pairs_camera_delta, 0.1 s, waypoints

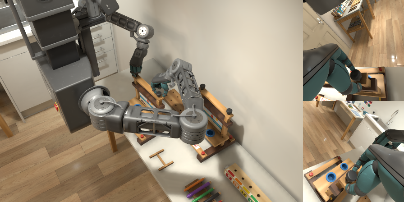R 41 -40 1467, 3 68 73, -86 -36 37, 20, tips 15 23 124, 15 71 125, 7 44 73, -10 40 65. L -81 -156 1577, 3 67 74, 41 -68 60, 20, tips 15 -23 124, 15 -71 126, 6 -43 73, -10 -40 66. Base. Camera 1366, -3 -68 -73

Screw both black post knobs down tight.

R: position x=-1 y=+0 z=+0 rotation rx=-0.9 ry=-18.2 rz=-19.7 grip=-1 thumb thumb_x=+0 thumb_y=+0 thumb_z=+0 index index_x=+0 index_y=+0 index_z=+0 middle middle_x=+0 middle_y=+0 middle_z=+0 ring ring_x=+0 ring_y=-1 ring_z=+1 | L: position x=+0 y=+0 z=+0 rotation rx=-1.2 ry=-18.0 rz=-19.6 grip=-1 thumb thumb_x=+0 thumb_y=+0 thumb_z=+0 index index_x=+0 index_y=+1 index_z=+0 middle middle_x=+0 middle_y=+0 middle_z=+1 ring ring_x=+0 ring_y=+0 ring_z=+0 | base forward=+1 left=+0 turn_left=+0.0
